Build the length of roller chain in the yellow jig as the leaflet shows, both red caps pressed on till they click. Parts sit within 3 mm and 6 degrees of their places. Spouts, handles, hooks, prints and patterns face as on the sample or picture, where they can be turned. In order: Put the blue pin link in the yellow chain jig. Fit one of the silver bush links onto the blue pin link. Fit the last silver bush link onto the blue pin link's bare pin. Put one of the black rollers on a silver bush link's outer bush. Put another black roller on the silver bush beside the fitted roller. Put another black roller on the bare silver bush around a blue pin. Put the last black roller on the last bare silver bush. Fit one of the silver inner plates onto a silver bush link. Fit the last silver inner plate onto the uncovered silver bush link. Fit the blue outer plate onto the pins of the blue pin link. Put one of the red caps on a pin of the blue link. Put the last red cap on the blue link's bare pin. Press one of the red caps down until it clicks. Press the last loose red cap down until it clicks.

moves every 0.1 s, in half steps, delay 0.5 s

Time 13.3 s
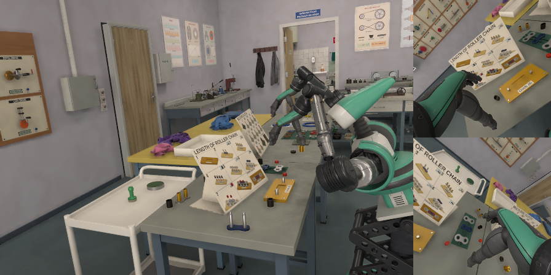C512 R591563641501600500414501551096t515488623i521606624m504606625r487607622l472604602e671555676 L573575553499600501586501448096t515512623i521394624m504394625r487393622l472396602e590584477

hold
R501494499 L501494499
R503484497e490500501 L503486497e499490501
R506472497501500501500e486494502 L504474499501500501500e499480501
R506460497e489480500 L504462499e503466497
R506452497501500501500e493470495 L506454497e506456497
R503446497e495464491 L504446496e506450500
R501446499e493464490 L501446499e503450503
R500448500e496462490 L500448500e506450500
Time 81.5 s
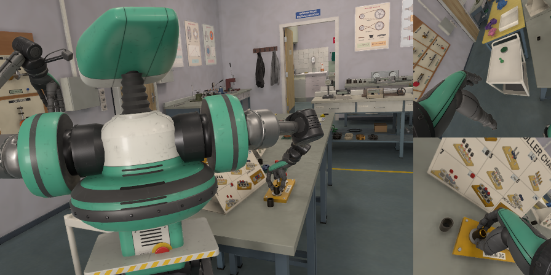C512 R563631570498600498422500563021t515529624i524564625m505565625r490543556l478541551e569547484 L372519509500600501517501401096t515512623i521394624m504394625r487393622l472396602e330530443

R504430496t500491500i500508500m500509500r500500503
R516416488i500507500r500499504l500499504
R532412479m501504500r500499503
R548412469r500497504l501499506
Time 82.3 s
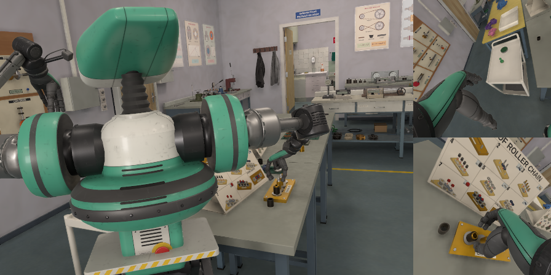C512 R565615569499600499422500563042t515519624i524575625m506576625r490542560l478540553e574541477 L372519509500600501516501401096t515512623i521394624m504394625r487393622l472396602e330530444

R567420457
R567420457r500501501
R568422459
R567422460
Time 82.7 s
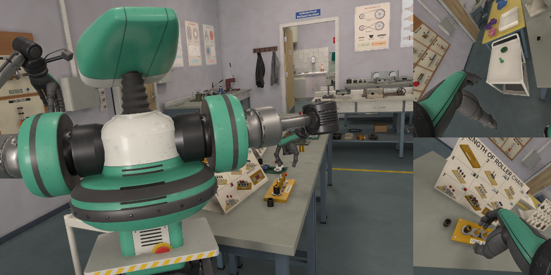C512 R577597562498600499423500563043t515518624i524576625m506576625r490539564l479539559e578538469 L372519509500600501516501401096t515512623i521394624m504394625r487393622l472396602e330530444

R562426461
R552438468
R542450475
R528466483
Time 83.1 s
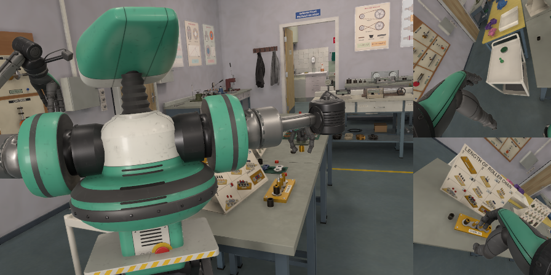C512 R591581553498600499423499563043t515518624i524576625m506576625r490540566l479539560e579536465 L372519509500600501516501401096t515512623i521394624m504394625r487393622l472396602e330530443

R516478491
R507490496
hold
hold
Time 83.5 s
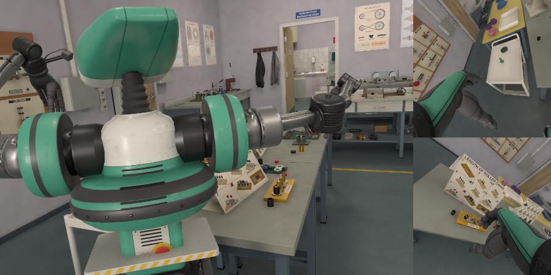C512 R603567546498600499423499563043t515518624i524576625m506576625r490540566l479539560e578533468 L372519509500600501516501401096t515512623i521394624m504394625r487393622l472396602e330530443

hold
B499499501
B496497504
B492494509
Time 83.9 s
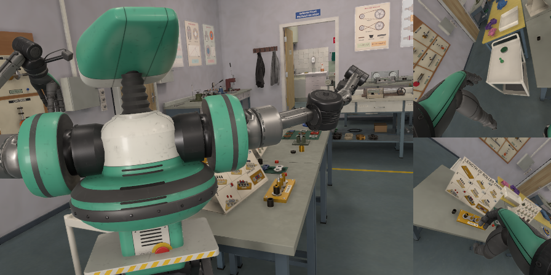C512 R606563544498600498423500563043t515518624i524576625m506576625r490540566l479539560e578532470 L372519509500600501517501401096t515512623i521394624m504394625r487393622l472396602e330530443

B488490514
B484486519
B479483523
B475480527
B472478531
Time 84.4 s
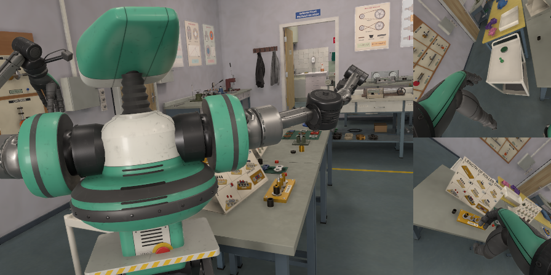C512 R606563545498600498422500562043t515518624i524576625m506576625r490540566l479539560e578532470 L372519508500600501518501402096t515512623i521394624m504394625r487393622l472396602e331530441

B470475535
B467472539
B464469542
B462467545
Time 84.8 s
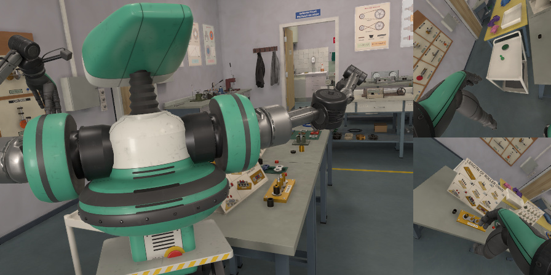C512 R606563547498600498418500557043t515518624i524576625m506576625r490540566l479539560e583532471 L375519496500600501524501403096t515512623i521394624m504394625r487393622l472396602e338530427

B460466547
B458464548
B457463549
B457463551
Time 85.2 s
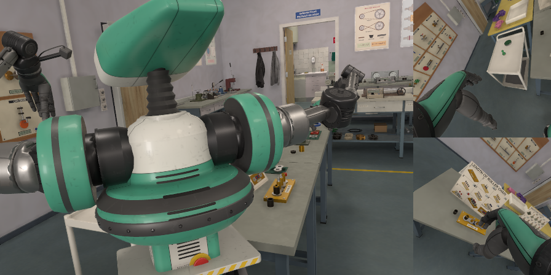C512 R605563551499600498412500548043t515518624i524576625m506576625r490540566l479539560e591532473 L381519475500600501534501406096t515512623i521394624m504394625r487393622l472396602e352530403

B457463551
B456463551
B457463550
B458464549
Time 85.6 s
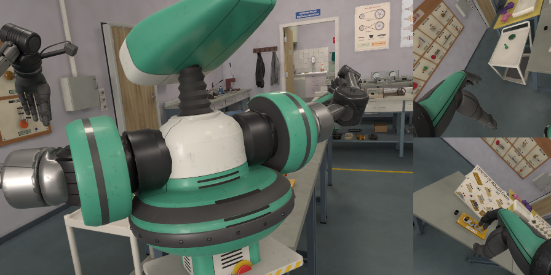C512 R605563556499600498407500536043t515518624i524576625m506576625r490540566l479539560e601532477 L392519451500600501546501411096t515512623i521394624m504394625r487393622l472396602e373530376

B459465547
B461467545
B463468543
B466471540
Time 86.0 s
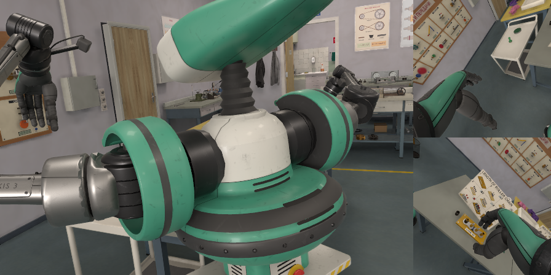C512 R602563562499600498403500522043t515518624i524576625m506576625r490540566l479539560e610532483 L408519427499600501558501419096t515512623i521394624m504394625r487393622l472396602e400530350

B468473537
B471476533
B474479529
B478483525
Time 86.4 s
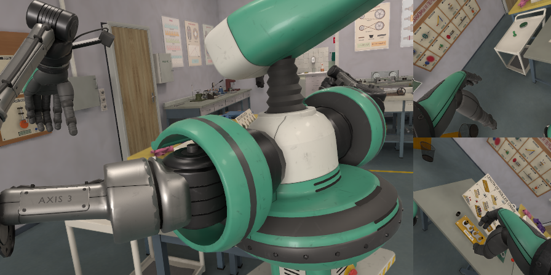C512 R600563566499600498400500510043t515518624i524576625m506576625r490540566l479539560e618532489 L425519408499600501568501427096t515512623i521394624m504394625r487393622l472396602e426530330

B482486521
B486489516
B491492511
B495496506
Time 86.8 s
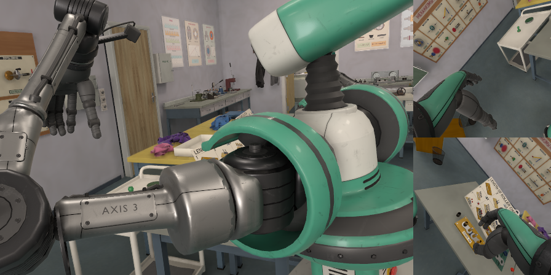C512 R598563570500600498400500500043t515518624i524576625m506576625r490540566l479539560e623532494 L439519395499600501575501434096t515512623i521394624m504394625r487393622l472396602e448530318

B498498502
B499498502
B499495503
B497492506
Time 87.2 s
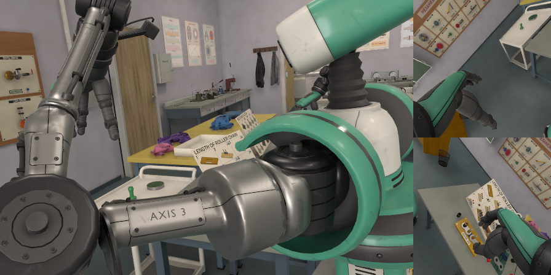C512 R597563571500600498400500495043t515518624i524576625m506576625r490540566l479539560e625532497 L446519389499600501578501438096t515512623i521394624m504394625r487393622l472396602e459530312

B496490508
B494487511
B494485512
B493482514
